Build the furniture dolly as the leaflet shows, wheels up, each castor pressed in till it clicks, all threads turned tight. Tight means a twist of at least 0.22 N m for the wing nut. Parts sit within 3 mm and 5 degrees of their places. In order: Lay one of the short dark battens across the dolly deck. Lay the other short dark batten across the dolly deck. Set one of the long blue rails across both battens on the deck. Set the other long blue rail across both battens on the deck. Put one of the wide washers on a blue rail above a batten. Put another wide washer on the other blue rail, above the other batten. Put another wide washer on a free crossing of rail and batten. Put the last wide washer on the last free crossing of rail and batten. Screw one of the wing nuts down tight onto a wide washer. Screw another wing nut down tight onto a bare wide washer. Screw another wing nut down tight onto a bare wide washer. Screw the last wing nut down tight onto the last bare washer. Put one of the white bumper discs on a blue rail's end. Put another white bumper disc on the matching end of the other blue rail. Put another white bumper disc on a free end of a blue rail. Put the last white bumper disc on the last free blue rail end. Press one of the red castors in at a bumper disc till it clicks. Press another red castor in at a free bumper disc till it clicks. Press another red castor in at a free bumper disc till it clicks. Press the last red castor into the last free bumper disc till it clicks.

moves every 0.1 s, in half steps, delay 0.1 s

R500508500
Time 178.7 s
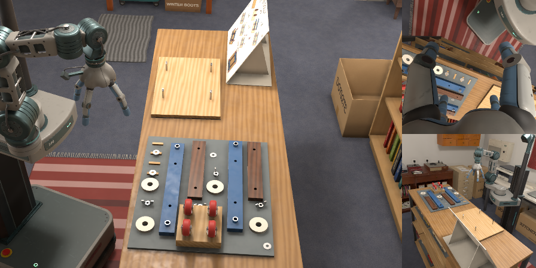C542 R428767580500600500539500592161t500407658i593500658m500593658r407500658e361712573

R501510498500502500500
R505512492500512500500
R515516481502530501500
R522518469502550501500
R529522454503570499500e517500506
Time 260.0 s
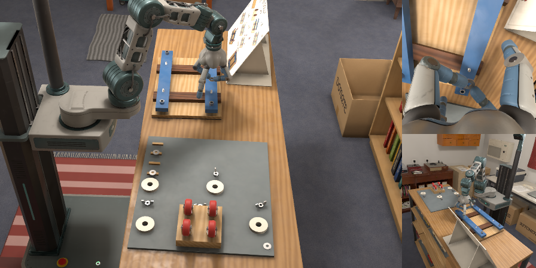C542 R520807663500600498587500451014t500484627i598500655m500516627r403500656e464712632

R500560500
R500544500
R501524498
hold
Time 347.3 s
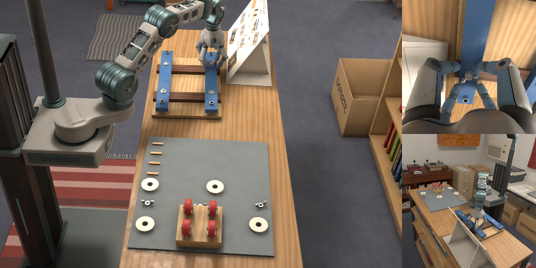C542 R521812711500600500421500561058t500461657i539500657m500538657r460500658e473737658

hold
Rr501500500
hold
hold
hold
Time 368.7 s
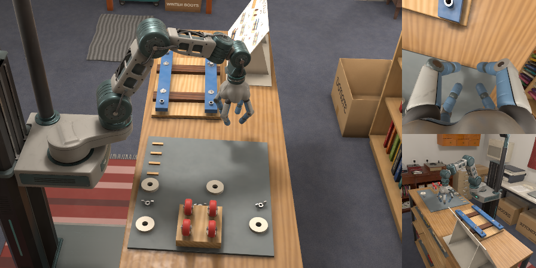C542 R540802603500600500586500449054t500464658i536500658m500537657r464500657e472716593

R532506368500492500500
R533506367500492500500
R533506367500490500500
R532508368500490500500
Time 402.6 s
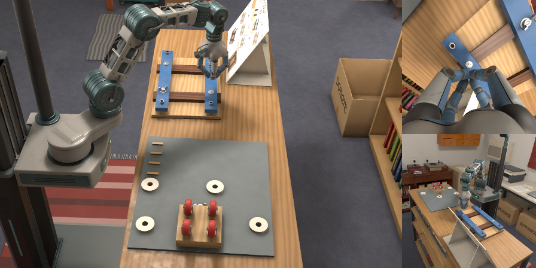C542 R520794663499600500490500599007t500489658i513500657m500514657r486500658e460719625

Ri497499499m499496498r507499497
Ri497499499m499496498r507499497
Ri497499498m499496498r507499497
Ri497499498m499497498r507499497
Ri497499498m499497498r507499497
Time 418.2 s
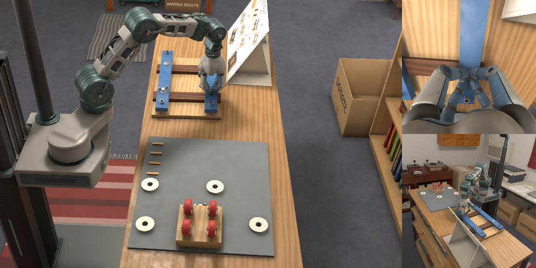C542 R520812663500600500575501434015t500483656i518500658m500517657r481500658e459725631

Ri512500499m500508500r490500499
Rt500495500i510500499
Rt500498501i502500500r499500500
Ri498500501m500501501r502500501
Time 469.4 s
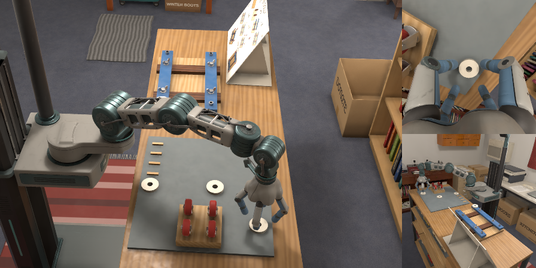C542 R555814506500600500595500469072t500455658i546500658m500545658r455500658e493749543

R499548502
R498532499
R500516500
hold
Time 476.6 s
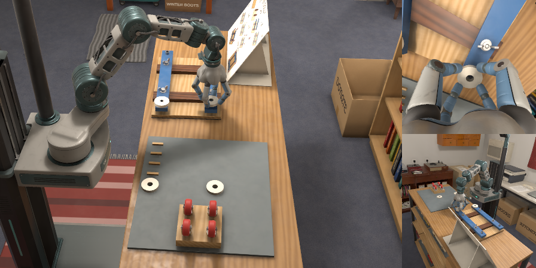C542 R519809644500600499594500466052t500467657i535500657m500538656r466500658e454722625

Rm501498499
R499504497i493500498m501498500
Rm501498500r506500498
R502504497m501498500
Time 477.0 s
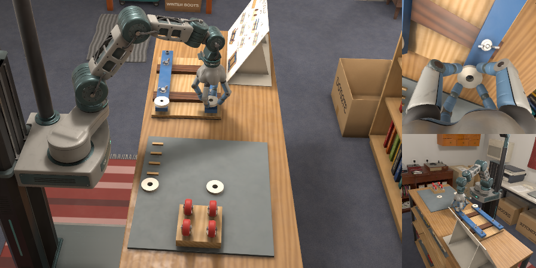C542 R519809644500600499594500466052t500467657i535500657m500538656r465500658e454721625

R503502499m501498499
Rm501498499
R501502503m501498499
R499502502m501498500
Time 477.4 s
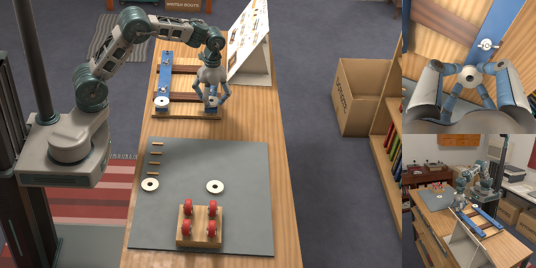C542 R519809644500600499594500466052t500467657i535500657m500538656r466500658e454722625

R497504501m501498500
Rm501498500
R499502497m501498499
R499502497m501498499
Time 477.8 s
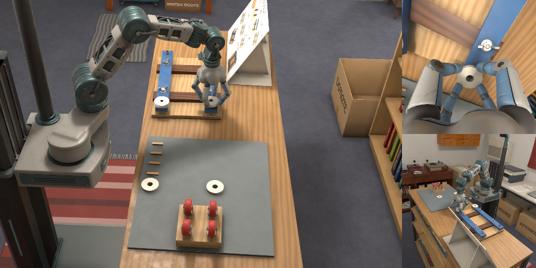C542 R519810644500600499594500466052t500467657i535500657m500538656r466500658e454722625

R499508497m501498499
R500512500m501498500
R502514501m501498500
R501512503m501498500
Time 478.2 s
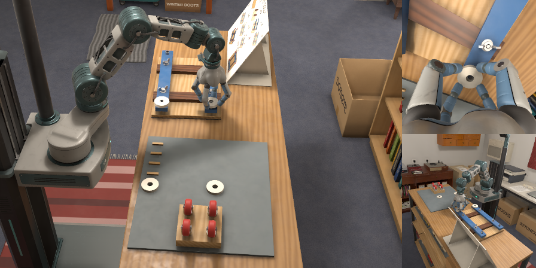C542 R519811644500600499594500466052t500467657i535500657m500538656r466500657e454722625

Rm501498499
Rm501498499
Rm501498499
Rm501498500
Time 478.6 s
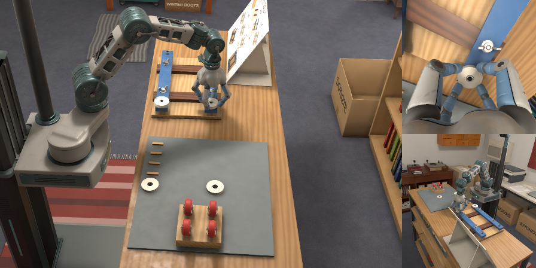C542 R519812644500600499594500466052t500467657i535500657m500538656r466500657e455722625

Rm501498500
Rt500502499m501498500
Rm501498500
Rm501498499
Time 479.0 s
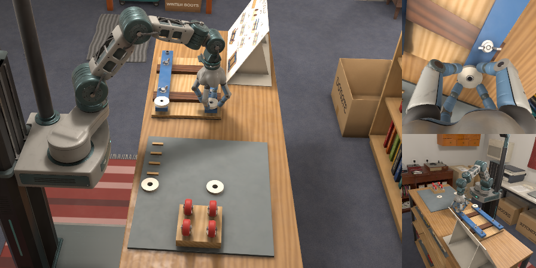C542 R519812644500600499594500466052t500467657i535500657m500538656r466500657e455722625

Ri495500499m501498500r504500499
Rt500501500i498500500m500499500r501500500
Rt500499500i501500500m500501500r499500500
Rt500497500i503500500m500503500r497500500
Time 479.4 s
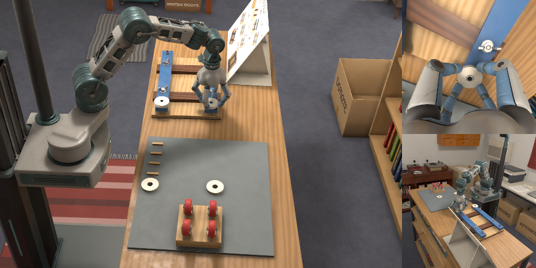C542 R519812644500600499594500466053t500467657i536500658m500539657r465500658e455722625

Rt500495500i505500500m500505500r495500500
Rt500491500i507500499m500507500r493500499
Ri504500500m500503501r495500500
Rm500499501r497500500
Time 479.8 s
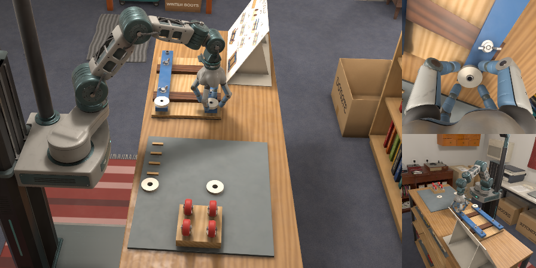C542 R519812644500600499594500466067t500459657i542500657m500544657r459500657e455722625

hold
hold
R500486500
R500468500
R498448499
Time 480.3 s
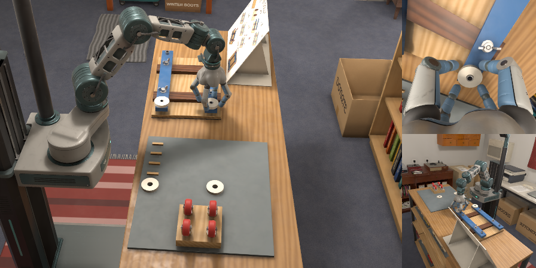C542 R519810644500600499594500466066t500457657i542500658m500542658r458500658e454721625

R498438499
R500444500e488492497
R500460500e490498501
R500480500
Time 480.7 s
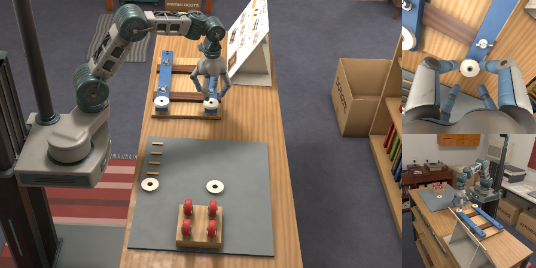C542 R519798644500600499594500466066t500457657i542500658m500542658r458500658e451719624

R500494500
hold
hold
hold
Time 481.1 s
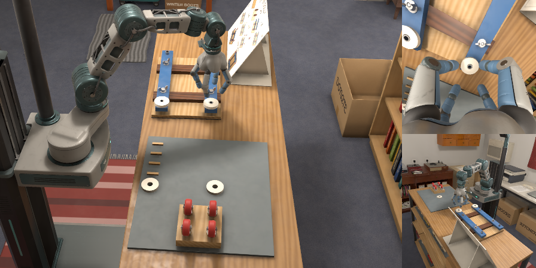C542 R519796644500600499594500466066t500457657i542500658m500542658r458500658e451719624

B497500500
B487500500
B472500500
B459500500
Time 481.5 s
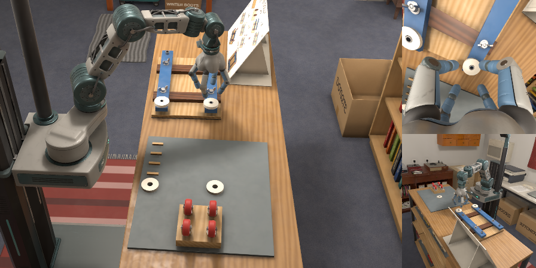C542 R513796644499600499594500466066t500457657i542500658m500542658r458500658e445719624

B450500500
B444500500
B442500500
B443500500
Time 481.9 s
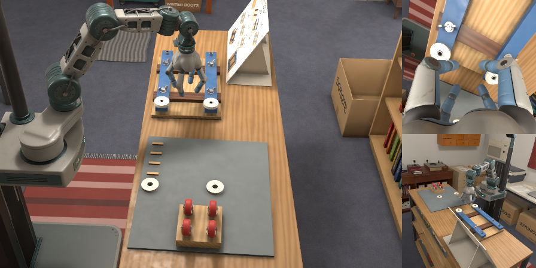C542 R489796645500600499594500466066t500457657i542500658m500542658r458500658e421719625

R501502498 B449500500
B459500500
B471500500
Rm500501500 B485500500
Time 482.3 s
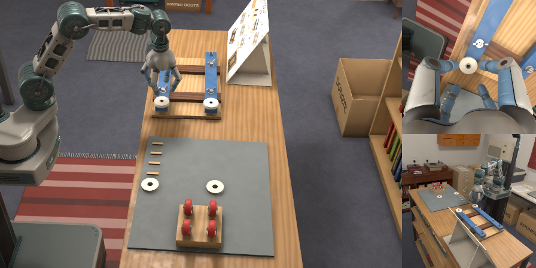C542 R470796646500600499594500466066t500457657i542500658m500542658r458500658e402719625

B496500503
B501500510
B501500521
R496500502 B500500532
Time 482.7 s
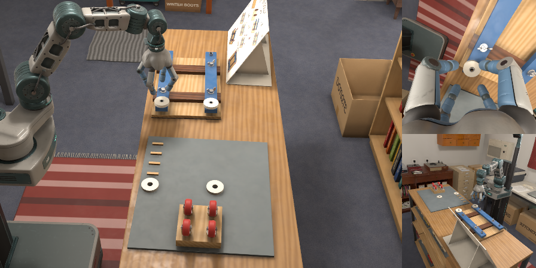C542 R467796649500600499595500468067t500457657i542500658m500543658r458500658e400719627

B500500541
R499502502 B500500549
B500500557
R499502502 B500500563
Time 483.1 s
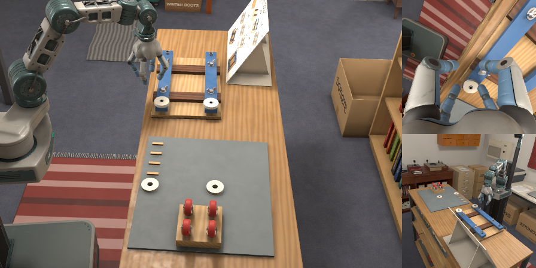C542 R455796668500600499598500483067t500457657i542500658m500543658r458500658e392719636

B500500569
B500500573
R498502499 B500500576
B500500578
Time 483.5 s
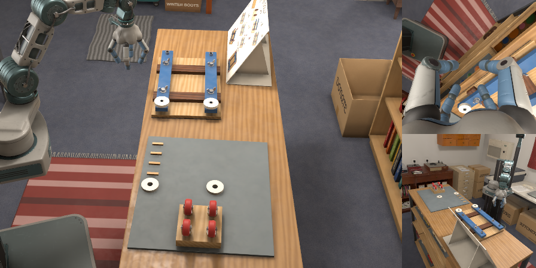C542 R431796693500600499600500505067t500457657i542500658m500543658r458500658e377719648

B500500579
R500502500 B500500579
B500500576
B500500572
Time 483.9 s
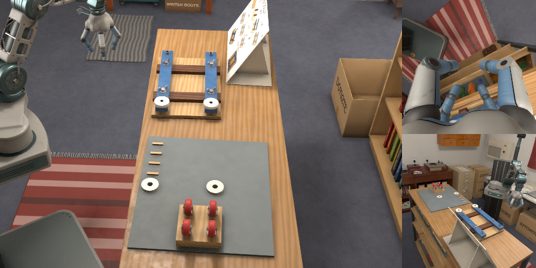C542 R400796713500600499596500528067t500457657i542500658m500543658r458500658e358719656

B500500567
B500500562
R501502498 B500500555
B500500546
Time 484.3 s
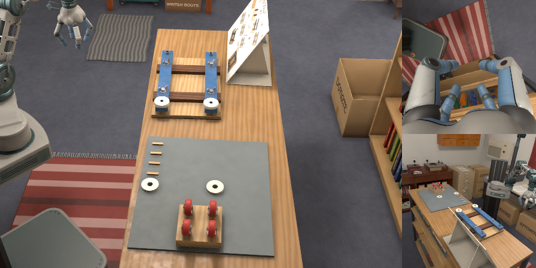C542 R372796723501600499589500546067t500457657i542500658m500543658r458500658e342719659

B500500537
R503502499 B500500528
B500500518
R504502500 B500500508
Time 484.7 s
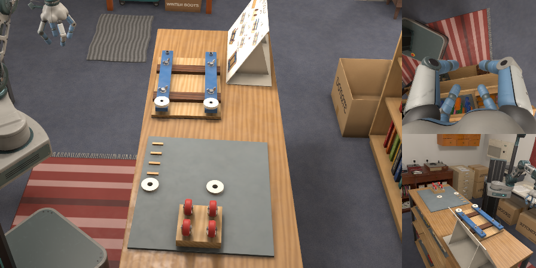C542 R359796726501600499584500554067t500457657i542500658m500543658r458500658e334719659

B507500501
B520500499
B536500499
R503506502 B547500499
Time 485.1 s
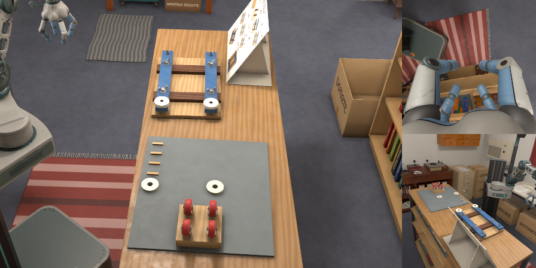C542 R364796732501600499584500555067t500457657i542500658m500543658r458500658e340719666

B551500499
B549500499
B541500500
B527500500
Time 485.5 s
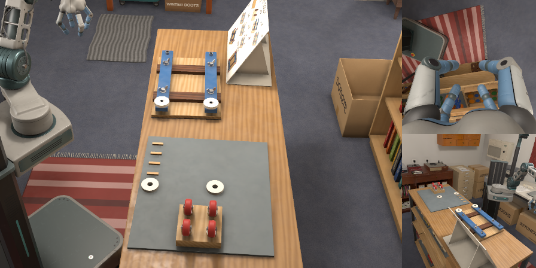C542 R378796749501600499584500554067t500457657i542500658m500543658r458500658e353719682

B512500500
B503500495
B502500486
B506500474
